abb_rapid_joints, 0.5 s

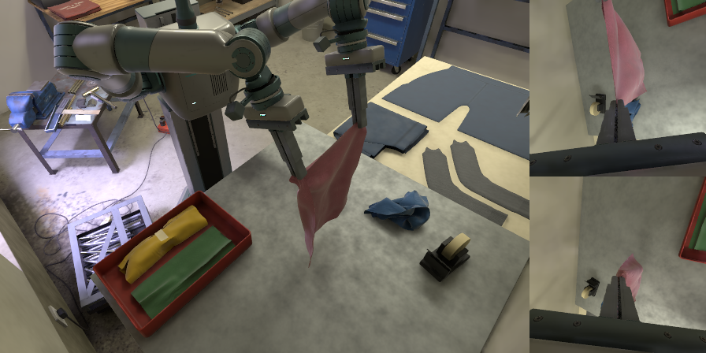R joints 132 18 -118 75 -61 68 125, 749 -81 371, 39 15 -91, -89 -20 -41, 3. L joints 126 30 -102 88 -77 79 -24, 707 136 371, 42 -9 -90, -90 -17 -41, 2. Torso joints 657. Base. Camera 1130 -391 887, -58 35 -73, 56 83 -5
T_ROB_R: MoveAbsJ [131.5,18.2,-118.1,74.5,-60.8,68.1,124.9], vmax, fine, tool0;
T_ROB_R: g_MoveTo 2.6;
T_ROB_L: MoveAbsJ [126.2,29.5,-102.3,87.9,-77.3,79.0,-23.9], vmax, fine, tool0;
T_ROB_L: g_MoveTo 2.3;
Set_torso [657.0];
Set_base [0.0,0.0,0.0];

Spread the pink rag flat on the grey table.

T_ROB_R: g_MoveTo 0.0;
T_ROB_L: g_MoveTo 5.6;
Set_base [-0.1,-0.1,0.0];
